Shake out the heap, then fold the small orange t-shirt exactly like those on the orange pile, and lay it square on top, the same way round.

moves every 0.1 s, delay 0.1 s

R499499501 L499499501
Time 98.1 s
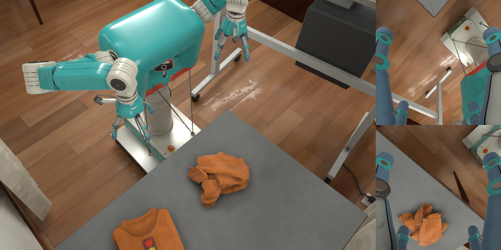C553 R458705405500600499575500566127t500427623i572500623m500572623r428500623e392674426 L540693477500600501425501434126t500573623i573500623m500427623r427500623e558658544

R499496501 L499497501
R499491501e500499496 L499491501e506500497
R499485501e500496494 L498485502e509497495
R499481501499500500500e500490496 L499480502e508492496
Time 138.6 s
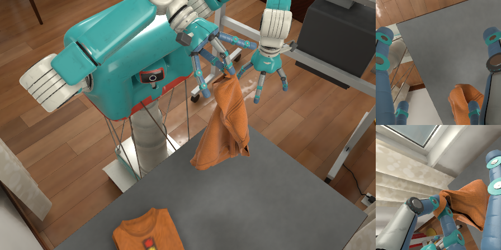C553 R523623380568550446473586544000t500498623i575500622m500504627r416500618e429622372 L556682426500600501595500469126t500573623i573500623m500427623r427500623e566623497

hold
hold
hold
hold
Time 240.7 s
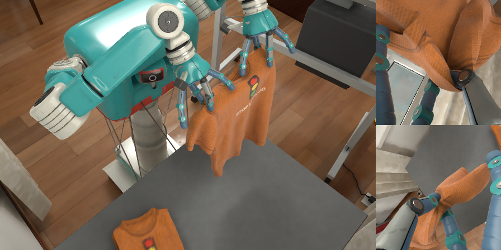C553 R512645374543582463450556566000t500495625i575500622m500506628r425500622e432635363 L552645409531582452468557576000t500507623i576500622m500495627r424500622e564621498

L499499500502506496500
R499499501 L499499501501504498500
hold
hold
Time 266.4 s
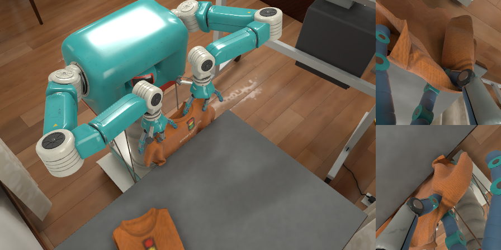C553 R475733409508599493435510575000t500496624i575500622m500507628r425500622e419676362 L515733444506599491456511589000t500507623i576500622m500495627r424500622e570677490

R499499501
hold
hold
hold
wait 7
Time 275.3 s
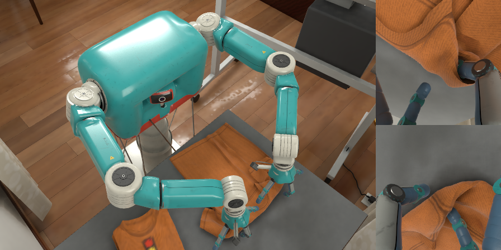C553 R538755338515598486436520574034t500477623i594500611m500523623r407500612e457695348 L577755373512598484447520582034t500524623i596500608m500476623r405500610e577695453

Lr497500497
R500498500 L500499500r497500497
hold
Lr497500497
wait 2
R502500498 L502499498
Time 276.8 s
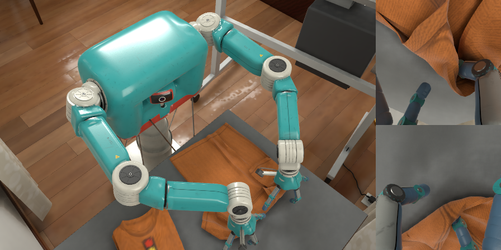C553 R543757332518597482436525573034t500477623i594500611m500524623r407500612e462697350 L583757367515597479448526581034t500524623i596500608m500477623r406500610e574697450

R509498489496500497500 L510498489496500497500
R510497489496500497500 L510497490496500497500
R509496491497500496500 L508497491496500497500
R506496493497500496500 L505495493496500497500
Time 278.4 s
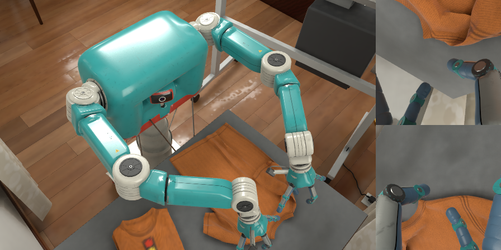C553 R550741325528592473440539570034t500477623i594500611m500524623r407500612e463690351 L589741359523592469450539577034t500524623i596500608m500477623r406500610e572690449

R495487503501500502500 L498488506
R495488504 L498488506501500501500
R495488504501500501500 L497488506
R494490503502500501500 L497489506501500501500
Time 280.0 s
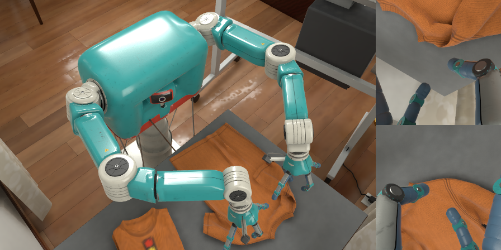C553 R540732331523595479432531567036t500476623i594500611m500524623r407500612e456684348 L584733367518595476446531578035t500525623i596500608m500476623r406500610e575684452

R476497518503490505500 L482499515504497504500
R475497519503490506500 L481498515504496504500
R474497520503490506500 L481498516504496504500
R474497521503490505500 L480498516505496504500
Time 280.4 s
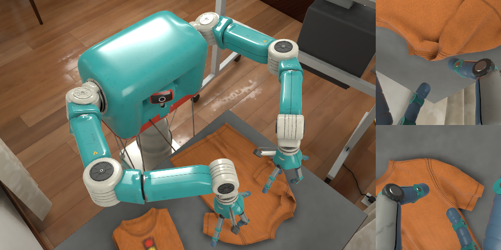C553 R530732339518597486421523557036t500476623i594500611m500524623r407500612e448682344 L577733374515597482440523577035t500525623i596500608m500476623r406500610e578683455

R473497520503490505500 L480499517505496505500
R474497520503490506500 L480499516504497505500
R474497520502490506500 L481499517504497504500
R475497520502490505500 L482498516504496504500
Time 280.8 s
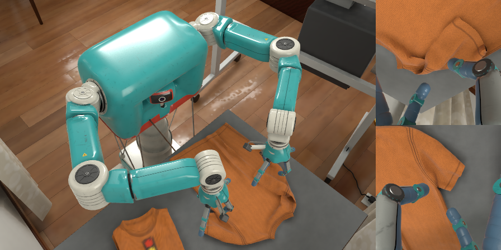C553 R519731348512599493412514546036t500476623i594500611m500524623r407500612e440681342 L568733381509599489435514575035t500525623i596500608m500476623r406500610e579682457

R476497519503491505500 L482498515504496504500
R478497517503491505500 L482499514504497504500
R479498517502491505500 L484499513504497503500
R480498516502492505500 L485498512504497503500
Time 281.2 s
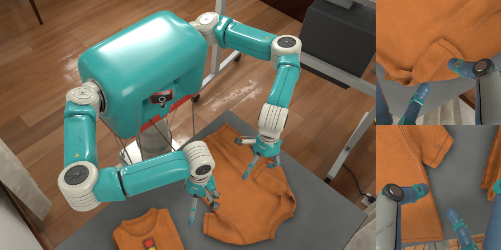C553 R509731356506600497406506533036t500476623i594500611m500524623r407500612e435680341 L560733387504600495430506572035t500525623i596500608m500476623r406500610e581682458

R482498514502494504500 L487498511503498503500
R489498508501497502500 L492499507
hold
hold
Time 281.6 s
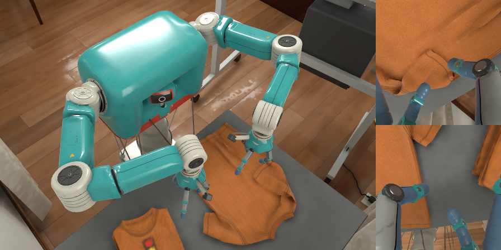C553 R502730361500600500403501524036t500476623i594500611m500524623r407500612e432680340 L555733392500600500428501570035t500525623i596500608m500476623r406500610e581682459

hold
R499498505500497500500 L499498505500496500500
R498499508500495500500 L498499509500492500500
R497499510500494500500 L498499511500490500500
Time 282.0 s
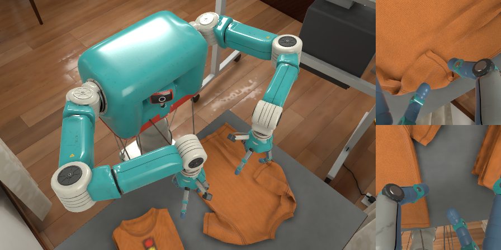C553 R502730362500600500403500523036t500476623i594500611m500524623r407500612e432680340 L555733392500600500427500568035t500525623i596500608m500476623r406500610e581682460

R496499511500493500500 L498499512500490500500
R496499511500493500500 L498499512500489500500
R496500512500493500500e502498501 L497500512500489501500
R496501512500492500500e501497501 L497500513500488501500
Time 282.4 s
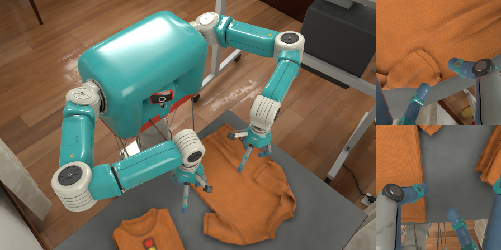C553 R500730366500600500401500513036t500476623i594500611m500524623r407500612e432680340 L554733397501600500417501556035t500525623i596500608m500476623r406500610e584682463

R496501512500492500500 L497500514500488500500
R496500513500492500500 L496500515500488500500
R496501514500492500500 L496500515500487500500
R496502514500491500500 L496501515500486500500
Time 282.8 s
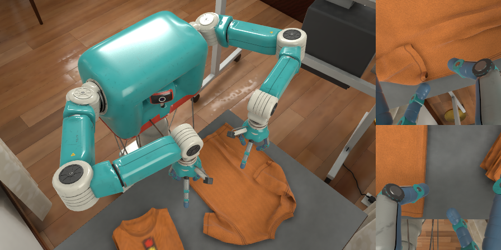C553 R499731371500600500400500501036t500476623i594500611m500524623r407500612e433679341 L553734403500600500408500540035t500525623i596500608m500476623r406500610e587681467

R496502514500491500500 L496502515500487500500
R495503514500491500500 L495502516500487500500
R495503514500491500500 L494502517500486500500
R496503515500491500500 L494502517500486500500
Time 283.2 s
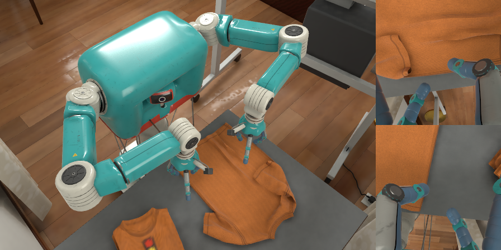C553 R498733377500600500401500488036t500476623i594500611m500524623r407500612e434680341 L552735409500600500402500521035t500525623i596500608m500476623r406500610e589681471

R496504515500491500500 L494502517501486500500
R496504515500491500500 L494503517501486501500
R495505515501491500500 L494503516500486501500
R495505515501491500500 L494503517500486500500
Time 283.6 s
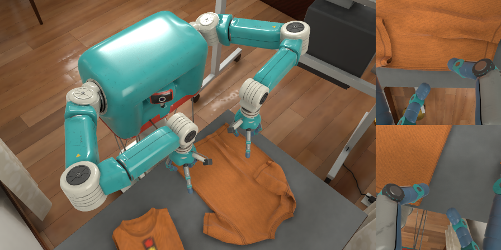C553 R496735384500600500403500474036t500476623i594500611m500524623r407500612e437681341 L549737416500600500400500499035t500525623i596500608m500476623r406500610e591681475

R496505515500491500500 L493504517500486500500
R496505515500491500500 L493504516500486500500
R496506515500491500500 L494504516500486500500
R495506514500492500500 L493504516500487500500
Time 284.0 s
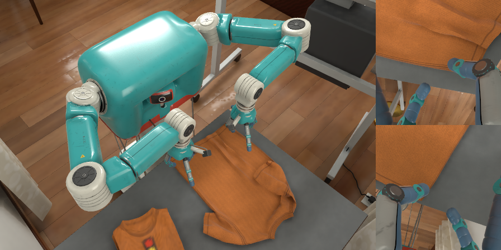C553 R494738390500600500408500461036t500476623i594500611m500524623r407500612e440683342 L547739424500600500403500478035t500525623i596500608m500476623r406500610e593681479

R496505514500492500500 L493505516500487500500
R496505514500492500500 L494505516500487500500
R496506513500492500500 L494505515500488500500e502499506
R496508513500492500500 L493507514500489500500e501499504
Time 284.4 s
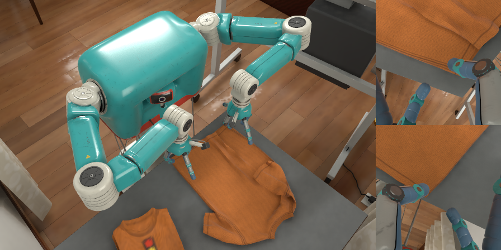C553 R493741396500600500414500450036t500476623i594500611m500524623r407500612e444684342 L544741430500600500409500459035t500525623i596500608m500476623r406500610e594681482

R497510512500493499500 L492509514500489501500
R497511512500493500500 L493511514500489501500
R497511512500493500500 L493512514500489500500
R496511511500494500500 L493512513500490500500
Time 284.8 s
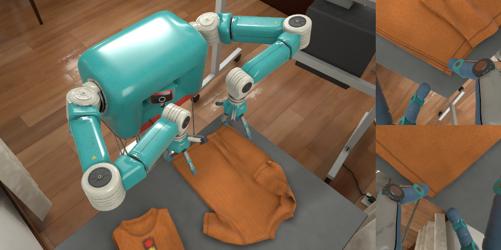C553 R492746401500600500420500440036t500476623i594500611m500524623r407500612e447687343 L541745436500600500417500444035t500525623i596500608m500476623r406500610e595682484

R497510509500495500500 L494511511500492500500
R498506506500496500500 L496506507500495500500
hold
R499499501
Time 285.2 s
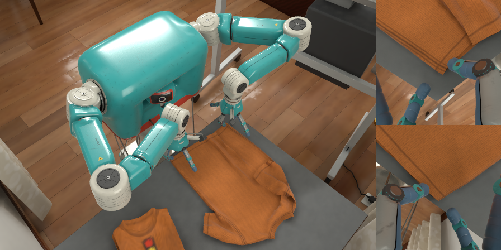C553 R491750405500600500425500434036t500476623i594500611m500524623r407500612e451690344 L539750441500600500425500434035t500525623i596500608m500476623r406500610e595684485

hold
R500499501 L500499500
R500502500 L500502500
R500506500 L499506500
R500509500 L499509500
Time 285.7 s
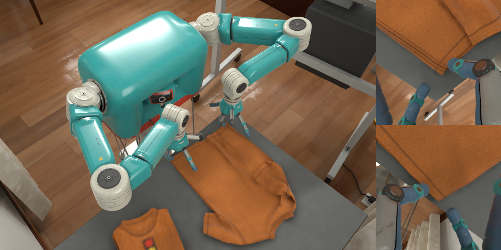C553 R491751405500600500425500434036t500476623i594500611m500524623r407500612e451691345 L539751441500600500425500434035t500525623i596500608m500476623r406500610e595685485

R500510501 L500510500
R500510501 L500510500
R501510500 L500510500
R500510500 L499510499
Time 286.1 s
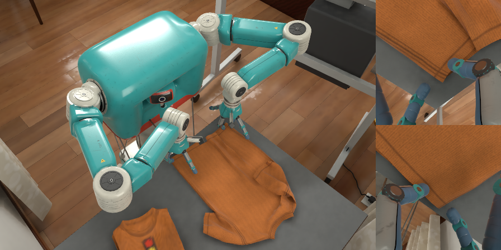C553 R491755405500600500425500434036t500476623i594500611m500524623r407500612e451694345 L539756441500600500425500434035t500525623i596500608m500476623r406500610e595688484

R500509500 L499510500
R500509500 L499509500
R501508501 L500507500
L500504500
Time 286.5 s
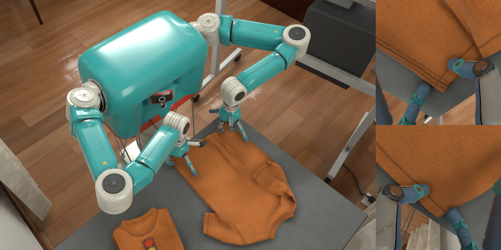C553 R491760405500600500425500434036t500476623i594500611m500525623r407500612e451697345 L539760440500600500425500434035t500524623i596500608m500476623r406500610e595691483

R500505500
Rt500502500i502500498m500495499r497500497 Lt500502501
Rt500508497i499500500m500487495r499500499
Rt500513494i497500502m500479491r502500501 L501503501m500500501
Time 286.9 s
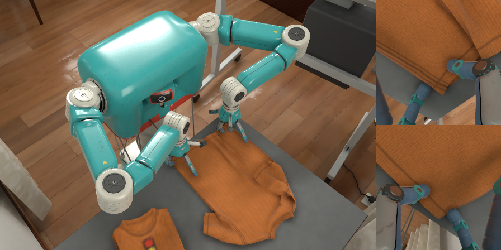C553 R492760405500600500425500434035t500477622i593500611m500525622r408500612e452697345 L539760440500600499425499434034t500523622i596500608m500475623r406500610e595691483

Rt500513494i496500503m500480491r504500503 L502501501t500503502
R499501499t500507498i496500503m500492497r504500503 L502499502
R499498500t500500502i498500502m500502503r502500502 L503499502
R499497500t500497503i499500501m500506505r501500501e500495500 L503500503
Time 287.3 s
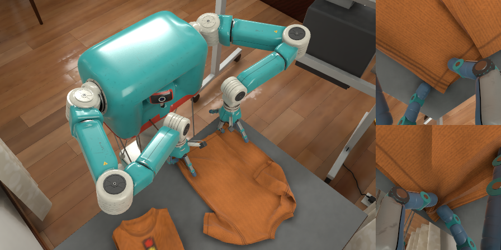C553 R492761405500600500425500434005t500489617i586500617m500507615r414500617e451698345 L539760440500600500425499434036t500525624i596500608m500476624r406500610e596691483

Rt500497503m500506504 L504500504
R500498500t500499502i502500499m500503503r498500499 L505500504
Rt500500502i503500498r497500498 L505501505t500498499
R500498501t500499502i504500497m500502502r496500497 L506501506t500497499
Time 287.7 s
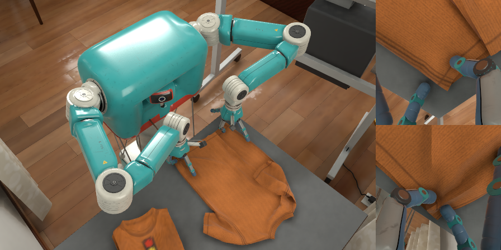C553 R491760405500600500425500434012t500487620i586500617m500513620r414500617e451697345 L541760441499600499424499434039t500528625i596500608m500475624r406500610e596691485

Ri505500496m500502502r495500496 L506501506t500496499
Ri505500496m500502502r495500496 L505500505t500495499
Rt500498501i505500496m500502501r495500496 L504500504
Ri505500496r495500496 Lt500495499
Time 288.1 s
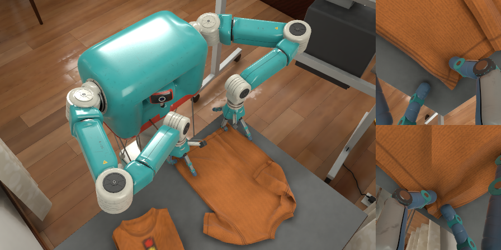C553 R491760405500600500425500434013t500488621i589500615m500513621r411500615e452696345 L543760443499600499425499434037t500526624i596500608m500475624r406500610e597691488

Lt500496499
Rt500498501i503500497m500502501r496500497
Lt500498499
Ri503500498
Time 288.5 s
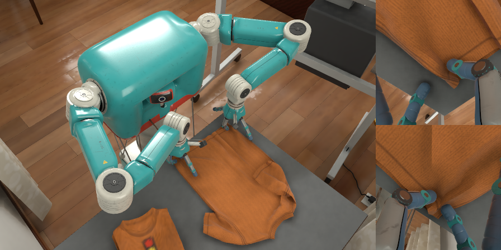C553 R492760405500600500425500434013t500487621i592500612m500514622r407500612e452696345 L543760443500600500425499434034t500523623i596500608m500475624r405500610e597691489

Lt500499499
Rm500502501r499500499 Lt500500499
Lt500501500
L500500501m500499499
L502499502
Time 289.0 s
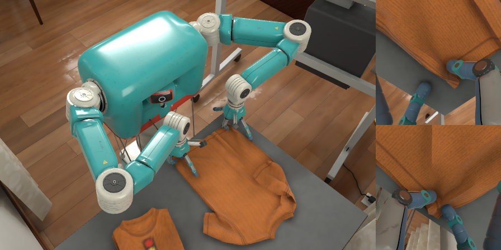C553 R492760405500600500425500434013t500487622i594500610m500514622r406500610e452696345 L543760443500600500425500434033t500523622i596500608m500476623r405500610e597691489

L503499504t500501501
L504500504
L504500504m500500501e500495504
L504500504t500499500e501497505
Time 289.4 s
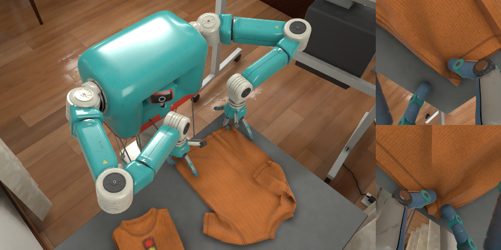C553 R492760405500600500425500434014t500487622i595500610m500514622r405500610e452696345 L544760444500600500425500434037t500525623i596500608m500475623r405500610e598690491

L504500504e501500505
L504500504
L503500503
Lt500497500
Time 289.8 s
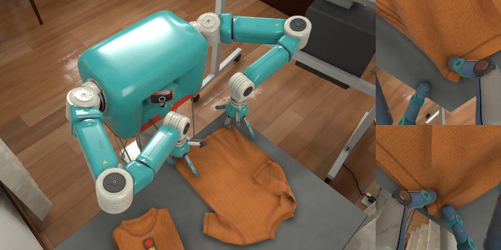C553 R492760405500600500425500434014t500487622i595500610m500514622r405500610e452696345 L546760445500600500425499434037t500526624i596500608m500475623r405500610e598689493

Lt500497499
hold
hold
L500500501
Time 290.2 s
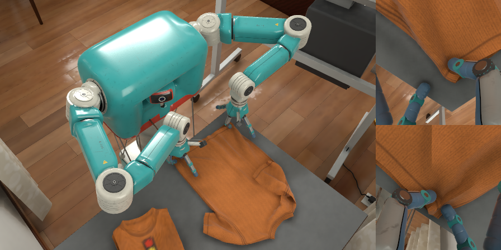C553 R492760405500600500425500434014t500487622i595500610m500514622r405500610e452696345 L546760446500600500425500434036t500525623i596500608m500475624r405500610e598689493

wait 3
L500498501
R500497500t500497501m500503501 L500491501
R500495500t500492502i501500499m500507502r499500499 L500482500
R499493500t500489501m500511501 L500479499t500501500
R499492500t500490501i502500499m500510501r498500499 L501481498
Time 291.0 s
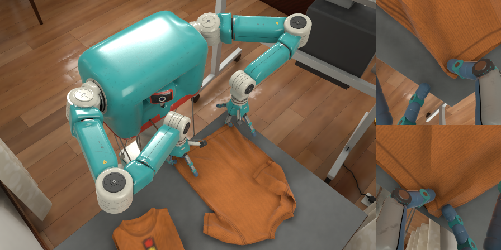C553 R492759405500600500425500434020t500484623i595500610m500516623r405500610e451696345 L546757446500600500425500434035t500523623i596500608m500475624r405500610e598687494

R500492501m500507500 L502482494
R500492501t500497500 L503483490
R499492500 L504484484
R499491500 L505485479
